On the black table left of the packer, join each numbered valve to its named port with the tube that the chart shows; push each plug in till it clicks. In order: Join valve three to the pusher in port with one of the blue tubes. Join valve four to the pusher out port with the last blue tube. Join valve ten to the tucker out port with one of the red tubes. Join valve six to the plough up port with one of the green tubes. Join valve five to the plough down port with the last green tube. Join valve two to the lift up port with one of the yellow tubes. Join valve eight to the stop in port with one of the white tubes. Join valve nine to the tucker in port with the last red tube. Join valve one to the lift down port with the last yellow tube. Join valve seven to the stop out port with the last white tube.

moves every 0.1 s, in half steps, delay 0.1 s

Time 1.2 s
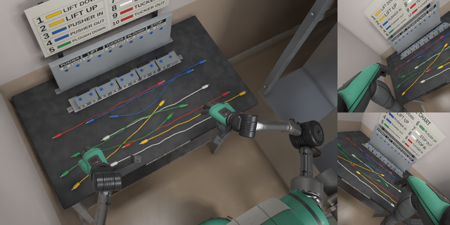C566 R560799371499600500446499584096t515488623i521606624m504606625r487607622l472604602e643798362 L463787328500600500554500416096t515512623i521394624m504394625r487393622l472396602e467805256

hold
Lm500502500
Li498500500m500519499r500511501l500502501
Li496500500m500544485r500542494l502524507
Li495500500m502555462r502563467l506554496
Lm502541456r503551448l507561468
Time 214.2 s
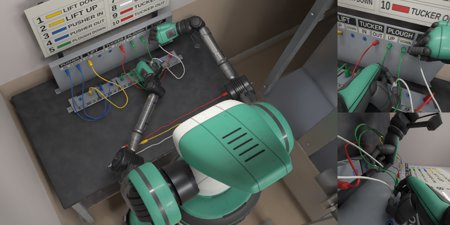C566 R503830488438560550429486431001t524535608i519556608m507545562r490543556l478542551e589808411 L503853465534567566587505450002t519466607i519443609m506455563r490456555l477458551e483821339

R497494505 L498506499
R496496507t498519488i504483489 L498508499i505523483
R496494507t498507497i501493497 L498510499t501480487i503517488m500501502r500502502l501501502
R497494510500500500500t500499500i500500501 Lt500492495i501505495m500502507r500504504l501501503
R499496506490498494500i500501500 L500506500t499501500i499496499m500500508r500501506l501503507
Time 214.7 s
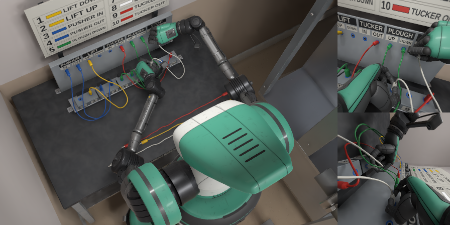C566 R503830488438560550429486431001t525534608i519556608m507545562r490543556l478542551e588807411 L503853465534567567587506450002t519466607i519443609m506455564r490458557l478458552e483821339

R500502500479496488500t499498500i500502500 L502500501t499503500i499494499m500501510r500501508l500502504
R501504498484498491500t500497500i500503500 L501496503t498504500i499495500m500500508l500501502
R503504495t499495500i499507500m500499502r500499501l500499501 L502494504r500501504l501500502
R507504488t496496499i499507499m500499506r500500503 L502486504t500500499m500500501r500500502l501500502
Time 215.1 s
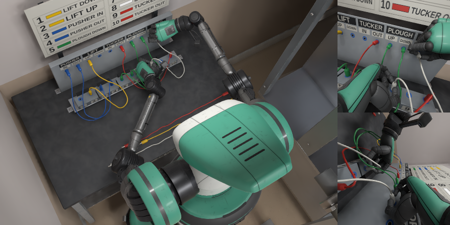C566 R503830489441568543430483431005t524532608i518558608m507545562r490543556l478542551e586803414 L503853465534567566587505451006t518468607i518438607m506457575r490460564l478461557e483821339

R511502481t495499499i499504499m500498507r500499504l501498505 L503478502t500499500i500501500m500500499
R512500479t495501499i500501500m500499507r500497505l501499504 L502476501m500500498l500500501
R509500484m500500506r500498506 L500480500
R505500491l500500502
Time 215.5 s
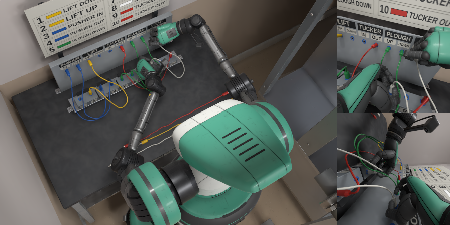C566 R505831485441568543430483431009t519529607i518564608m507543570r490541561l479540555e590808411 L503849466534567566587505451006t517468607i518438608m507457575r490460566l478461559e483820340

Rm500501503r500501503 L500496500
Rr500500502l500500502
hold
Rl500500502
hold
